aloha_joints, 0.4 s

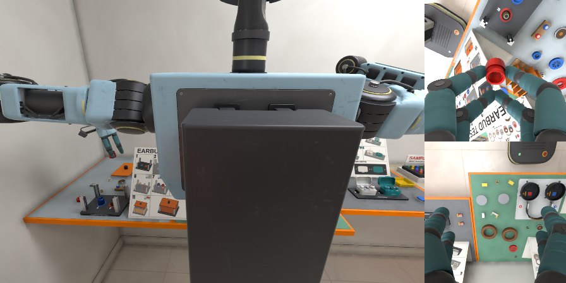R joints 109 94 -90 129 -79 105 127, 332 -359 380, 0 0 -100, 0 100 0, 112, tips 19 -66 131, 19 66 131, -19 66 131, -19 -66 131. L joints 60 98 -67 101 -76 77 34, 390 475 271, 9 -20 -98, 85 53 -3, 19, tips 18 18 131, 19 -18 130, -19 -5 130, -19 5 130. Torso joints 847. Base. Camera -335 54 590, 94 3 -35, 4 -100 0
[1.045, 1.702, -1.176, 1.761, -1.333, 1.335, 0.591, 0.17, 0.018, 0.018, 0.131, 0.019, -0.018, 0.130, -0.019, -0.005, 0.130, -0.019, 0.005, 0.130, 1.897, 1.639, -1.573, 2.252, -1.380, 1.834, 2.209, 1.00, 0.019, -0.066, 0.131, 0.019, 0.066, 0.131, -0.019, 0.066, 0.131, -0.019, -0.066, 0.131, 0.847, 0.000, 0.000, 0.000]

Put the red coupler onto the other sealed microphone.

[0.935, 1.619, -1.276, 1.559, -1.334, 1.136, 0.547, 0.04, 0.018, 0.004, 0.126, 0.019, 0.005, 0.120, -0.019, 0.017, 0.117, -0.019, -0.017, 0.117, 1.897, 1.638, -1.574, 2.251, -1.380, 1.835, 2.209, 1.00, 0.019, -0.066, 0.131, 0.019, 0.066, 0.131, -0.019, 0.066, 0.131, -0.019, -0.066, 0.131, 0.847, 0.000, 0.000, 0.000]
